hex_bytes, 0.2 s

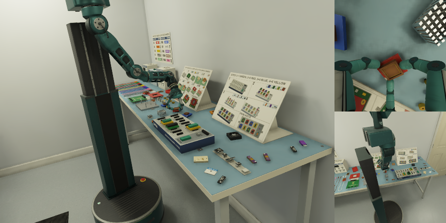R 17 495 1485, 0 100 0, -53 0 85, 48, tips 0 -34 138, 27 16 137, -28 16 137. Base. Camera 509, -4 32 95, 99 11 0

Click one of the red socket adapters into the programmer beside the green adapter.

800800800800800800AF08007DB8168008008007E780C806800800800
